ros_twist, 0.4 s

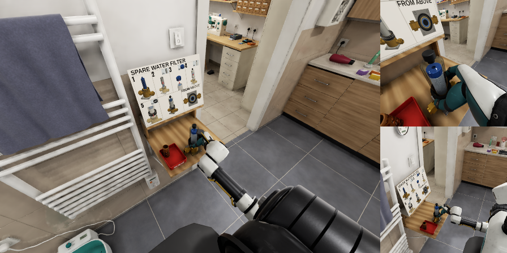R 484 -374 70, 62 34 -71, 48 -88 0, 54, tips 15 13 124, 24 82 125, 6 82 125, -10 43 56, -22 42 51. Base. Head -35 43. Camera 69 -53 684, 59 -41 -69, -57 -82 1

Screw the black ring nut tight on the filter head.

twist: {linear: {x: -0.001, y: 0.005, z: -0.003}, angular: {x: 0.02, y: 0.00, z: -1.63}}
gripper: {position: 0.039}
thumb: {thumb_x: 0.000, thumb_y: 0.000, thumb_z: 0.000}
index: {index_x: 0.000, index_y: 0.000, index_z: 0.000}
middle: {middle_x: 0.000, middle_y: 0.000, middle_z: 0.000}
ring: {ring_x: 0.000, ring_y: 0.000, ring_z: 0.000}
little: {little_x: 0.000, little_y: 0.000, little_z: 0.000}
cmd_vel: {linear: {x: 0.000, y: 0.000}, angular: {z: 0.000}}
head: {pan: 0.00, tilt: 0.00}
